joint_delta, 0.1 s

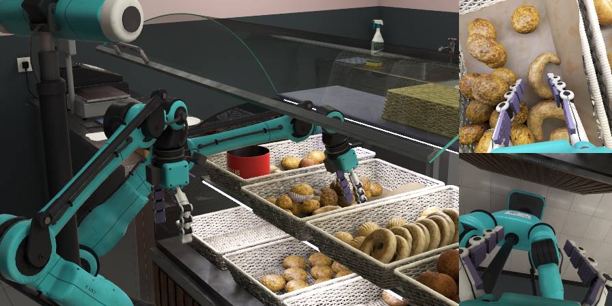R joints -27 -43 64 0 90 27, 171 -109 156, 0 0 -100, 0 -100 0, 116. L joints -10 47 83 -3 69 8, 797 59 51, 36 -2 -93, -4 -100 0, 49. Torso joints 43. Camera -374 -1355 725, 46 84 -28, 87 -49 -2

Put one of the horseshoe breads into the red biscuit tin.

L501517523499501501500
